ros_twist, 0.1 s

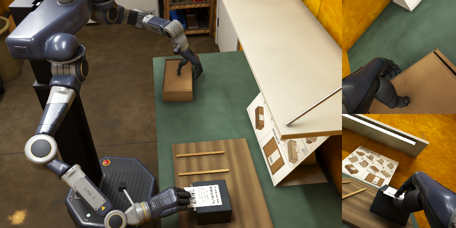R 493 -482 930, 64 48 -60, 63 13 77, 0, tips 16 37 124, 17 53 125, 6 44 72, -10 41 64, -21 39 57. L 431 218 905, -26 -2 -97, -96 -8 26, 65, tips 15 -7 124, 21 -87 125, 4 -87 125, -13 -87 121, -27 -90 109. Base. Camera 574 -1123 1870, -13 73 -67, 99 13 -5

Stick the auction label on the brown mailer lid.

right_twist: {linear: {x: 0.000, y: 0.000, z: 0.000}, angular: {x: 0.00, y: 0.00, z: 0.00}}
right_gripper: {position: 0.000}
right_thumb: {thumb_x: 0.000, thumb_y: 0.000, thumb_z: 0.000}
right_index: {index_x: 0.000, index_y: 0.000, index_z: 0.000}
right_middle: {middle_x: 0.000, middle_y: 0.000, middle_z: -0.012}
right_ring: {ring_x: 0.000, ring_y: -0.001, ring_z: -0.013}
right_little: {little_x: 0.008, little_y: 0.006, little_z: -0.013}
left_twist: {linear: {x: 0.000, y: 0.000, z: 0.000}, angular: {x: 0.00, y: 0.00, z: 0.00}}
left_gripper: {position: 0.050}
left_thumb: {thumb_x: 0.000, thumb_y: 0.000, thumb_z: 0.000}
left_index: {index_x: 0.000, index_y: 0.000, index_z: 0.000}
left_middle: {middle_x: 0.000, middle_y: 0.000, middle_z: 0.000}
left_ring: {ring_x: 0.000, ring_y: 0.000, ring_z: 0.000}
left_little: {little_x: 0.000, little_y: 0.000, little_z: 0.000}
cmd_vel: {linear: {x: 0.000, y: 0.000}, angular: {z: 0.00}}
